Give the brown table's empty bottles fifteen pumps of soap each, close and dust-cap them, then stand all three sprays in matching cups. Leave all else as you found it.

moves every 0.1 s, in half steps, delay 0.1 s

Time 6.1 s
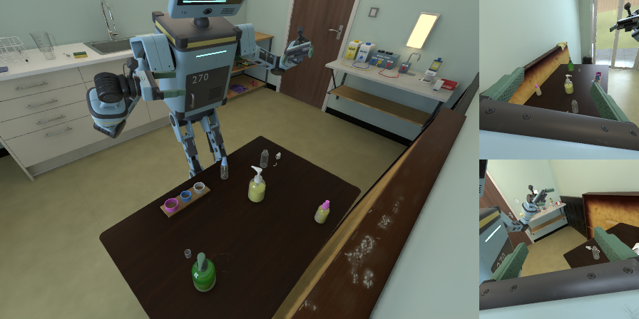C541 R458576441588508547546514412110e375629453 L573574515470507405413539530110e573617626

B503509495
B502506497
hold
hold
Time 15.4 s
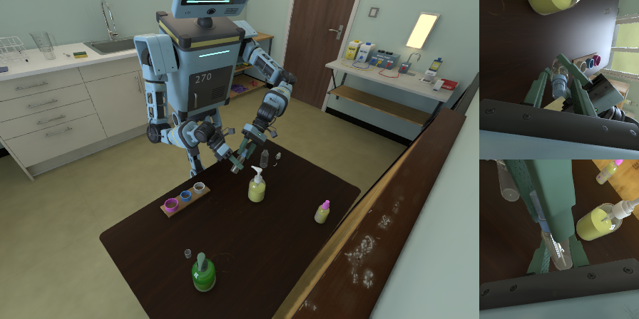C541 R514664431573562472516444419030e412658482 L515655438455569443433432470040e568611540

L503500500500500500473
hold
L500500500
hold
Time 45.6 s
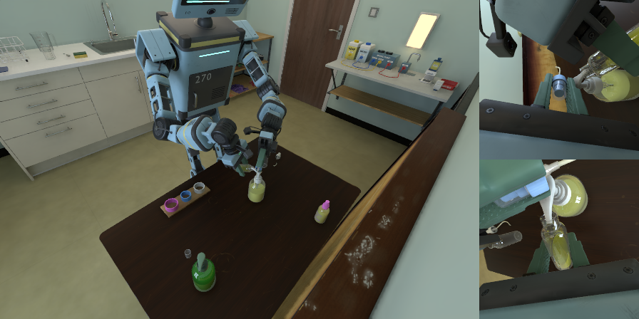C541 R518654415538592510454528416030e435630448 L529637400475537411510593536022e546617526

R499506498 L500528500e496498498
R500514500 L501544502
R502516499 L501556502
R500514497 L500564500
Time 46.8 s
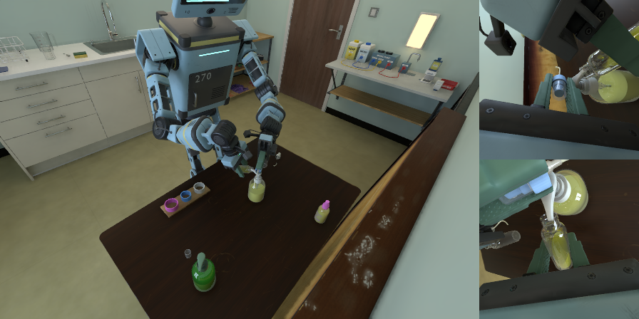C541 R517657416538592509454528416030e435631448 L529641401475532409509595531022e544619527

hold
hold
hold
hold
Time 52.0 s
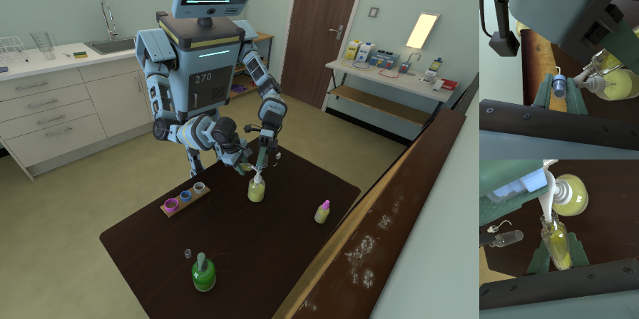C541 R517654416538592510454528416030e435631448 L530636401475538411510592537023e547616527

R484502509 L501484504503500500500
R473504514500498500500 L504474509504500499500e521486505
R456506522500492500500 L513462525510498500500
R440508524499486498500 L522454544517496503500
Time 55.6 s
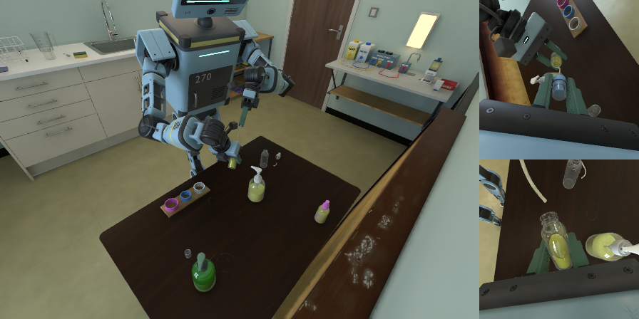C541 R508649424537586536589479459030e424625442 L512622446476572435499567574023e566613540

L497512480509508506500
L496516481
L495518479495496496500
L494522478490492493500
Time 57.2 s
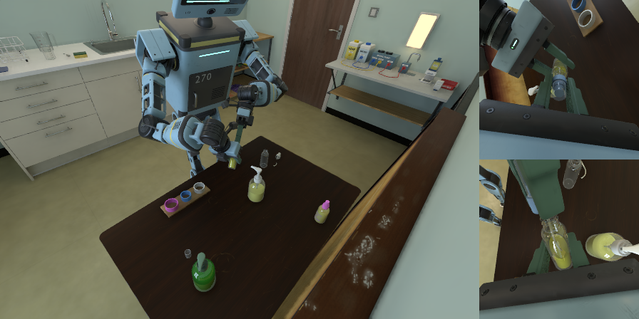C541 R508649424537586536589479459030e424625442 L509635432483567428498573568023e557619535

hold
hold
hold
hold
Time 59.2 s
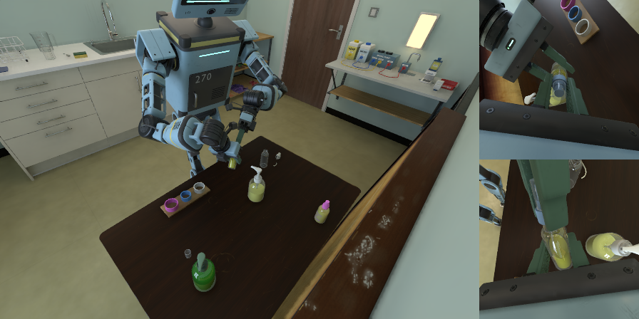C541 R507649424537586536589479459030e424625442 L508637430473565430498573568023e557620535

L499506496500490493500
L500508493500488490500
L499506496500492493500
hold
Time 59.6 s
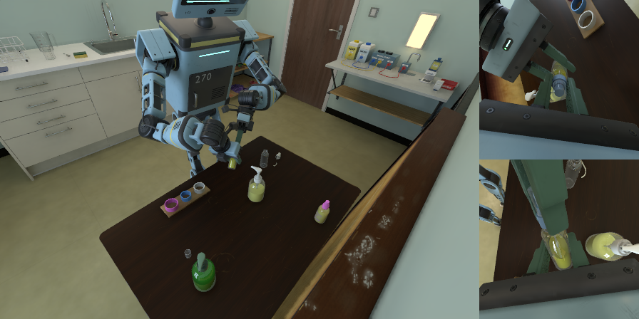C541 R507649424537586536589479459030e424625442 L508638429481567428498573568023e555620534

hold
hold
hold
L500500497e476526500
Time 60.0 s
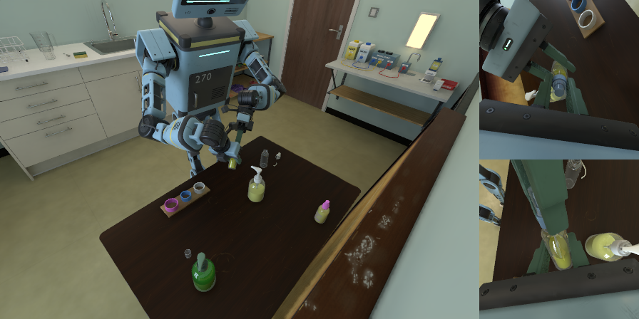C541 R508649424537586536589479459030e424625442 L508638429481567428498573568023e555620534

Le455546503
Le448550503
Le445548503
Le440544502
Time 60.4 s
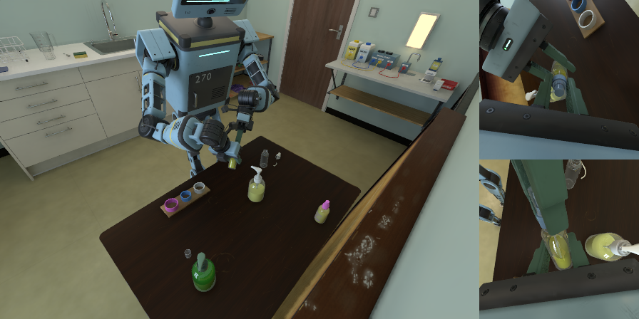C541 R508649424537586536589479459030e424626442 L508638429481567428498573569023e545630535

L500500497e437538501
Le434532501
L502502496e431530501
L502502496493514480500
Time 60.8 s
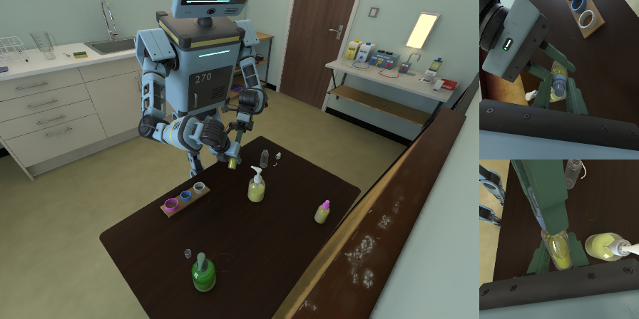C541 R508649424537586536589479459030e424625442 L508638429481567428498573569023e531637535

L500502497485544449500
L502500499480564428500
L502502499478568422500
L500502497476570423500e549472499
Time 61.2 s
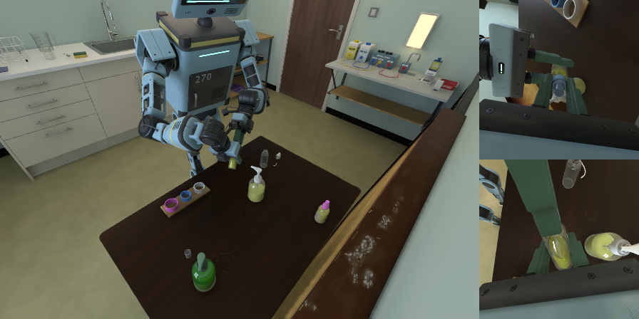C541 R508649424537586535589478459030e424625442 L508638429481567428556567548023e541633535

L498500497475572422500
L499500498476574419500
L499500498476574419500
L499500498476572423500
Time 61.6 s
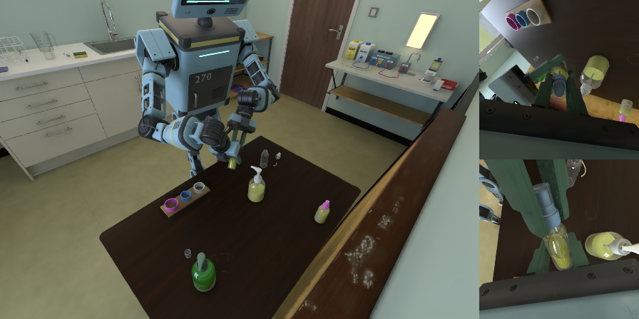C541 R508649424537586535589479459030e424625442 L508638429482567428597522496023e551624534

L499500498476574423500
L499500498476574423500
L499500498476574423500
L499502498476574423500e531440492
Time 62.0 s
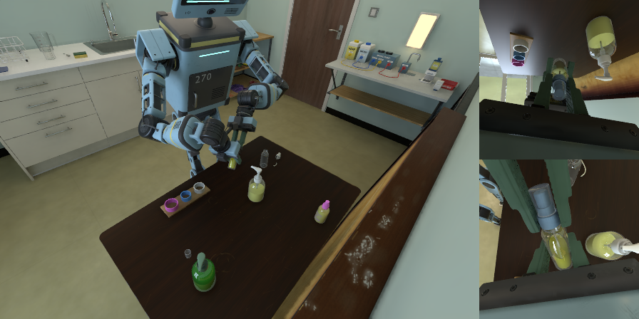C541 R508649424536586535589479458030e424625442 L508638429481567428576463446023e559613533

L499502498476574423500
L499502498478576422500
L499502498478574422500
L499500498476574423500
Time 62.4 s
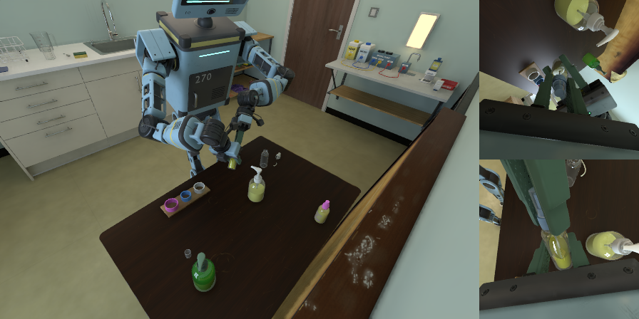C541 R508650424536586535588480458030e424625442 L508639429481567428505428431023e563599531

L499502498478576422500
L499502498478576422500
L499502498478576422500
L497502500478574422500e489432485
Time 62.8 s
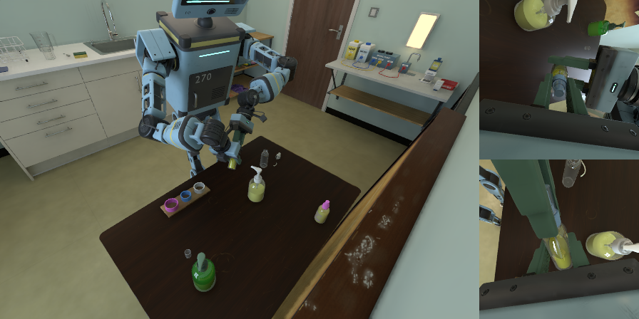C541 R508650424536586535588480458030e424626442 L508639429481567428431439461023e564586529

L496502498478574422500
L496502498480576421500
L497504500481574423500
L499502498484562437510
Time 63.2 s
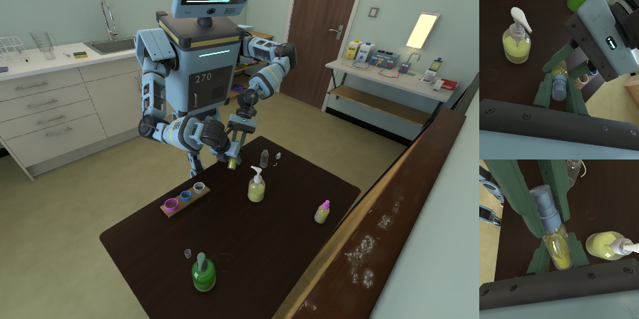C541 R507650424537586536588480458030e424625442 L508639429482567428402491516023e560571525

L499502498492532469509
hold
hold
L497500500505488514500
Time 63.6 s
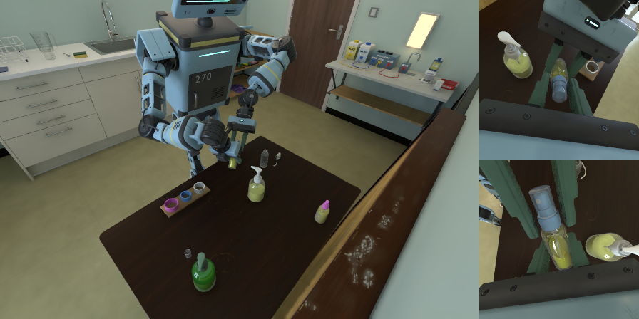C541 R508649424537586536589479459030e424625442 L508639428481567428405505530032e558568525

L497500500512460543500
L500500500517440564500
L501500502520434572500
L500498500520432575500
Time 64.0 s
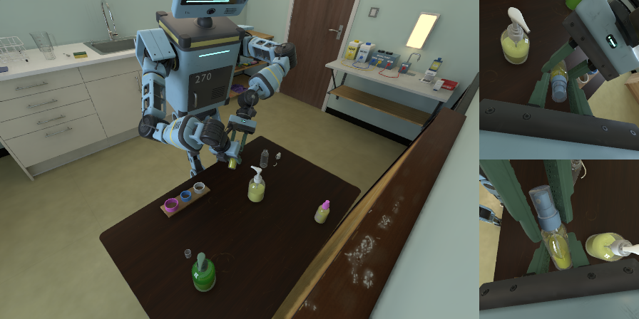C541 R508649424537586536589479459030e424625442 L508639428480567429407463491032e562578527

L500498500519432573500
L499500498520432572500
L499500498520432572500
L500500500520432572500
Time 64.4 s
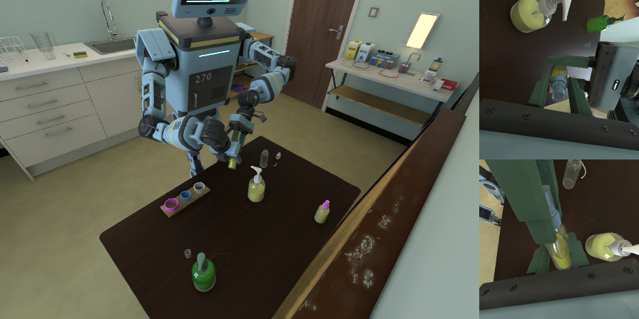C541 R508649424537586536589479459030e424625442 L508639428480567429457429445032e564592529

L500498500519432573500
L500498500519432573500
L500500500520432572500
L499500498520432572500
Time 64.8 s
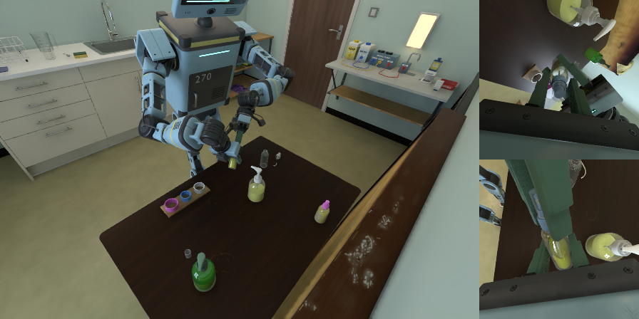C541 R508649424537586536589479459030e424625442 L508639428480567428530434431032e562605532

L499500498519432573500e480550507
L500500500519432573500
L500498500520432575500
L500500500520432575500
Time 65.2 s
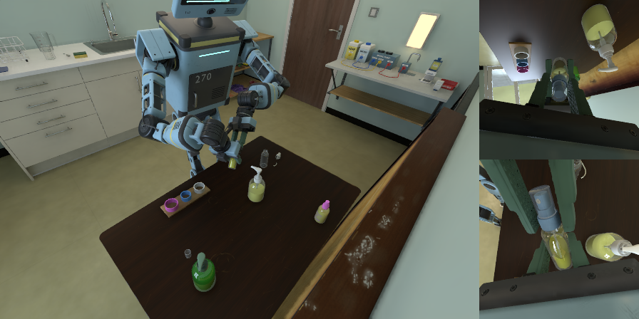C541 R508649424537586536589479459030e424625442 L508639428480566428587477456032e557616534

L499500498520432572500
L500500497520432572500
L500500500519432573500
L500500500519432573500
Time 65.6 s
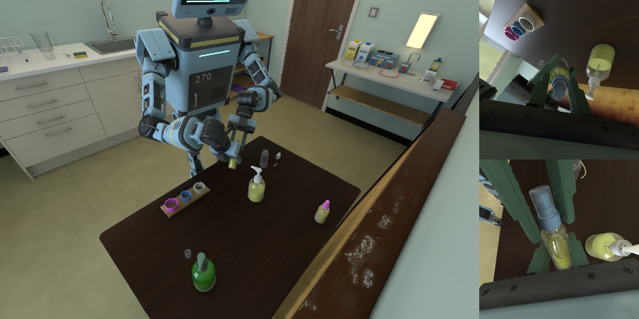C541 R508649424537586536589479459030e424625442 L508639428481566427594533506032e548627535

L500500500519432573500e455536503
L500500500516446560500
L500500500508472531500
hold
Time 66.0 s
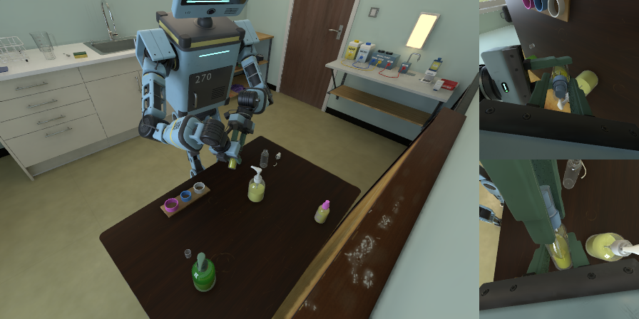C541 R508649424537586536589479459030e424625442 L508639428481566428564564542032e540633535

hold
hold
hold
hold
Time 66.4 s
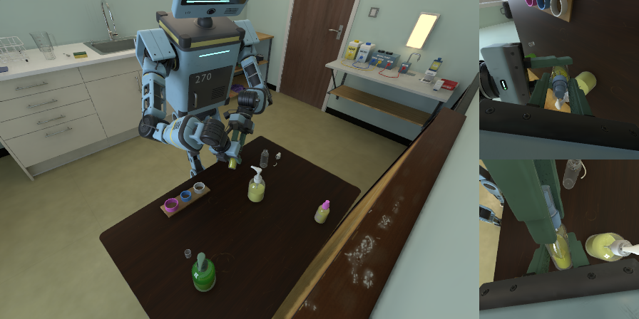C541 R508649424537586536589479459030e424625442 L508639428482566427564564542032e540633535

L500500500500500500483
hold
hold
hold
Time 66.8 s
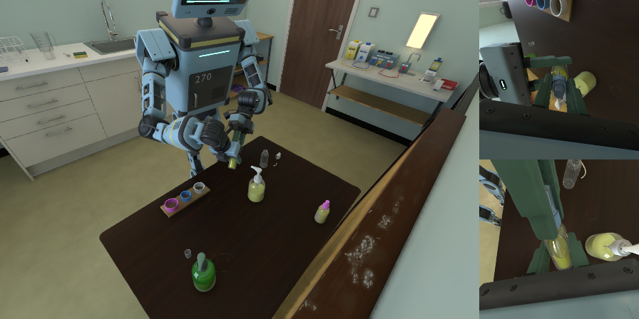C541 R508649424537586536589479459030e424625442 L508639428482566427564564542023e540633535

L499498498497510490500
L499498498489538458500
L499500498482562434500
L500500500479570424500
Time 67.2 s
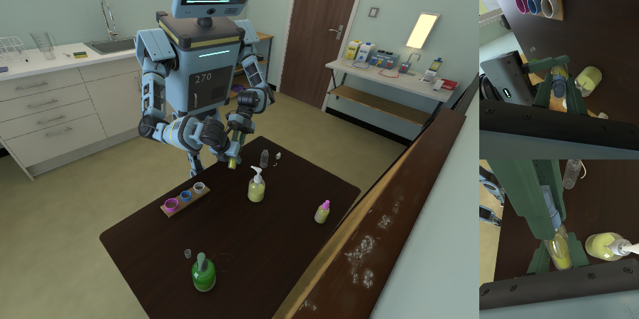C541 R508649424537586536589479459030e424625442 L508639428481566428587545519023e546629535

L498500501480572421500
L497500500478572419500
L499500498478572422500
L499500498478574422500
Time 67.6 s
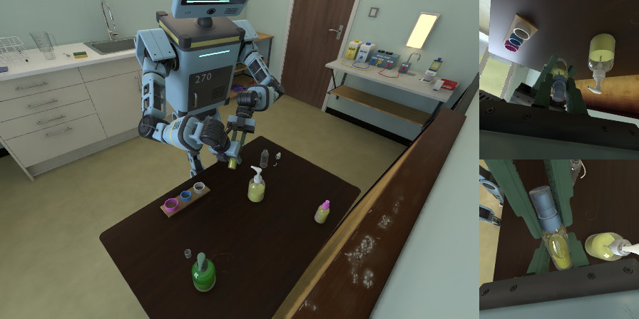C541 R508649424537586535588479458030e424626442 L508639428482567428593487465023e555618533

L500500500478574422500e534440492
L500500500477572420500
L497500500480566425500
L499502498486548446500
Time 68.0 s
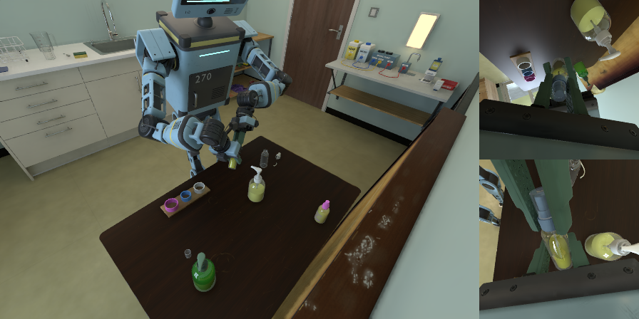C541 R508649424538586535588478459030e424625442 L508639428482567428542439433023e561606532

L499500498490534465500
L500500500492526471500
L500500500493524473490
L499500498493524473500
